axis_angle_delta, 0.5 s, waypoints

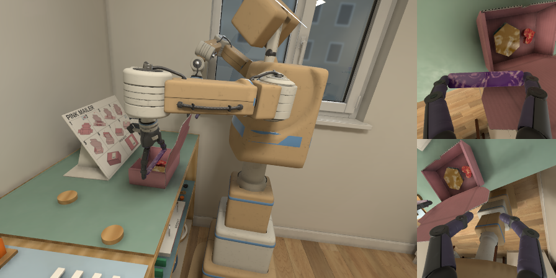R 312 -156 249, -1 26 -97, -39 -89 -23, 49, tips 0 -33 146, 0 33 146. L 379 157 151, -2 -26 -97, -13 -96 26, 126, tips 0 75 146, 0 -78 145. Base. Camera 114 813 530, 11 -92 -37, -99 -15 8

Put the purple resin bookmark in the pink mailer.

right position: -0.1 -0.2 -0.1; rotation: 0.92 -0.35 0.19 0.1; gripper: 4.9; thumb: 0.0 0.0 0.0; index: 0.0 0.0 0.0
left position: 4.8 -13.3 -1.1; rotation: 0.33 -0.54 -0.78 30.7; gripper: 12.1; thumb: 0.0 -1.4 0.5; index: 0.0 2.3 0.7
base: 0.0 0.0 0.0
